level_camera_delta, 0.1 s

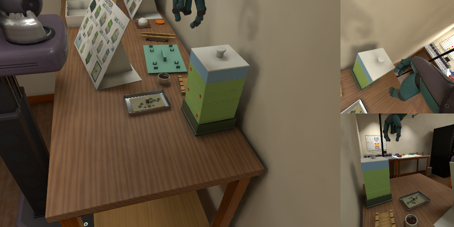R 61 272 690, 4 100 -4, 75 -5 -66, 43, tips 15 18 124, 24 75 125, 6 76 125, -10 40 66, -21 39 60. Base. Camera 625, 4 67 74, 100 -6 0

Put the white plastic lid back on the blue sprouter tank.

done
